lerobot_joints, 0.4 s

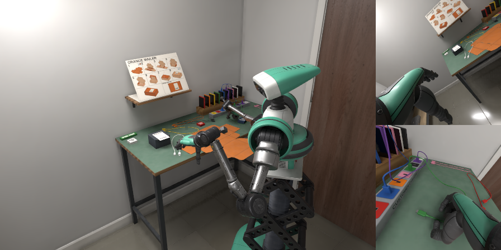R joints 32 35 18 64 -20 -89 108, 440 -709 865, 30 -28 -91, -69 -72 0, 14, tips 17 26 107, 17 67 108, 7 43 74, -10 40 66, -21 39 59. L joints 7 48 45 132 85 -96 -6, 370 341 1129, 24 -13 -96, -84 46 -27, 96, tips 15 12 123, 21 -106 124, 4 -106 125, -13 -107 122, -28 -104 102. Torso joints 273. Base. Camera -55 1312 1763, 37 -83 -42, -92 -39 -4
{"right_j1.pos": 31.9, "right_j2.pos": 35.3, "right_j3.pos": 18.4, "right_j4.pos": 63.9, "right_j5.pos": -20.4, "right_j6.pos": -88.9, "right_j7.pos": 107.9, "right_grip.pos": 14, "right_thumb_x.pos": 16.9, "right_thumb_y.pos": 26.3, "right_thumb_z.pos": 107.0, "right_index_x.pos": 17.2, "right_index_y.pos": 66.9, "right_index_z.pos": 107.7, "right_middle_x.pos": 6.6, "right_middle_y.pos": 43.3, "right_middle_z.pos": 74.1, "right_ring_x.pos": -10.2, "right_ring_y.pos": 40.2, "right_ring_z.pos": 65.9, "right_little_x.pos": -21.3, "right_little_y.pos": 39.5, "right_little_z.pos": 59.2, "left_j1.pos": 7.2, "left_j2.pos": 47.8, "left_j3.pos": 44.7, "left_j4.pos": 132.2, "left_j5.pos": 85.1, "left_j6.pos": -96.3, "left_j7.pos": -6.3, "left_grip.pos": 100, "left_thumb_x.pos": 15.1, "left_thumb_y.pos": 12.0, "left_thumb_z.pos": 123.1, "left_index_x.pos": 21.1, "left_index_y.pos": -105.7, "left_index_z.pos": 124.2, "left_middle_x.pos": 4.0, "left_middle_y.pos": -106.2, "left_middle_z.pos": 125.3, "left_ring_x.pos": -12.5, "left_ring_y.pos": -106.9, "left_ring_z.pos": 121.5, "left_little_x.pos": -28.1, "left_little_y.pos": -104.4, "left_little_z.pos": 102.2, "t1.pos": 272.7, "forward.pos": 0.0, "left.pos": 0.0, "turn_left.pos": 0.0}

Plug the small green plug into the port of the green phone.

{"right_j1.pos": 37.7, "right_j2.pos": 36.4, "right_j3.pos": 16.2, "right_j4.pos": 56.3, "right_j5.pos": -21.3, "right_j6.pos": -86.0, "right_j7.pos": 108.2, "right_grip.pos": 14, "right_thumb_x.pos": 17.2, "right_thumb_y.pos": 25.6, "right_thumb_z.pos": 106.7, "right_index_x.pos": 17.1, "right_index_y.pos": 66.8, "right_index_z.pos": 107.7, "right_middle_x.pos": 6.6, "right_middle_y.pos": 43.6, "right_middle_z.pos": 73.4, "right_ring_x.pos": -10.3, "right_ring_y.pos": 40.2, "right_ring_z.pos": 65.7, "right_little_x.pos": -21.5, "right_little_y.pos": 39.5, "right_little_z.pos": 58.5, "left_j1.pos": 7.2, "left_j2.pos": 47.9, "left_j3.pos": 44.5, "left_j4.pos": 132.1, "left_j5.pos": 85.1, "left_j6.pos": -96.2, "left_j7.pos": -6.3, "left_grip.pos": 100, "left_thumb_x.pos": 15.0, "left_thumb_y.pos": 12.0, "left_thumb_z.pos": 123.1, "left_index_x.pos": 21.1, "left_index_y.pos": -105.7, "left_index_z.pos": 124.2, "left_middle_x.pos": 4.0, "left_middle_y.pos": -106.2, "left_middle_z.pos": 125.3, "left_ring_x.pos": -12.6, "left_ring_y.pos": -106.9, "left_ring_z.pos": 121.5, "left_little_x.pos": -28.2, "left_little_y.pos": -104.4, "left_little_z.pos": 102.2, "t1.pos": 272.7, "forward.pos": 0.0, "left.pos": 0.0, "turn_left.pos": 0.0}
